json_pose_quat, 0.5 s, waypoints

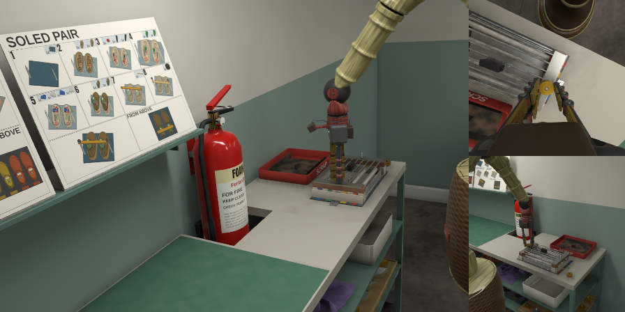R 508 -138 85, 1 0 -100, -13 99 0, 31. Base. Camera 462 1263 645, 25 -91 -32, -97 -23 -9
{"arm": {"position": [0.508, -0.138, 0.085], "rotation": [0.003, -0.065, 0.998, -0.001], "gripper": 0.031}, "base": [0.000, 0.000, 0.000]}

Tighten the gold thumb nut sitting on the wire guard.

{"arm": {"position": [0.506, -0.140, 0.085], "rotation": [0.003, -0.083, 0.997, 0.000], "gripper": 0.044}}
